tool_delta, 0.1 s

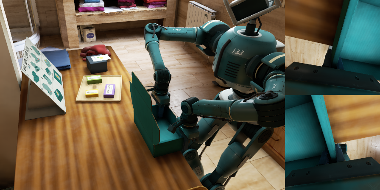R 103 754 980, 1 100 -1, -35 1 94, 19. L 197 759 763, -1 100 0, -35 0 94, 9. Base. Camera 778, 1 55 83, 100 -3 0

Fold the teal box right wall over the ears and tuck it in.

R501503502498500501494 L499497503500499500492
